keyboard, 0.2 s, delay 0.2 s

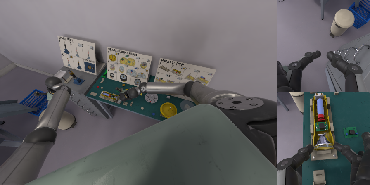R -175 704 394, -61 75 25, 34 -3 94, 43, tips 0 -32 144, 23 85 141, 0 29 147, -23 85 141. L -637 643 312, -51 84 -18, -33 0 94, 12, tips 0 16 145, 23 -102 129, 0 -14 146, -23 -101 131. Base. Head -23 57. Camera 749, 0 84 54, 100 0 0

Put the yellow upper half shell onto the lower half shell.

R> r3 s1 z6 index 0 11 -7 ring 0 11 -7
